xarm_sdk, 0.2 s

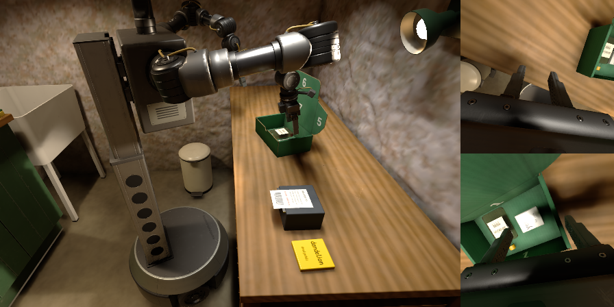R 544 -184 125, 24 -2 -97, -33 -94 -6, 91. L 521 238 181, 24 -20 -95, -13 -98 17, 40. Base. Camera -48 -907 598, 32 76 -56, 91 -40 -2
right.set_servo_cartesian([543.6, -184.3, 124.5, -176.6, -13.5, -19.9])
right.set_gripper_position(701)
left.set_servo_cartesian([521.4, 238.4, 180.7, 169.8, -15.0, -4.9])
left.set_gripper_position(310)
base.move(0.0, 0.0, 0.0)

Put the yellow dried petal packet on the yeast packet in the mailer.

right.set_servo_cartesian([528.4, -240.9, 142.5, -174.8, -7.6, -41.8])
right.set_gripper_position(755)
left.set_servo_cartesian([520.8, 238.8, 181.1, 169.8, -15.0, -4.9])
